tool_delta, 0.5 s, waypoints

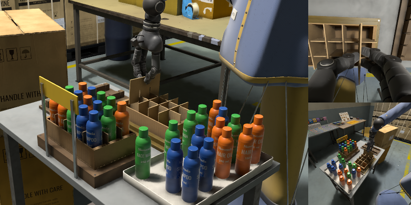R -14 532 1426, -8 100 -1, -66 -5 75, 0, tips 0 -10 176, 15 10 178, -15 11 178. Base. Camera 706, 1 40 91, 100 -3 0

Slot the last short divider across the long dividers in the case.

R498499508500497500500t500513494i500489496m500490496
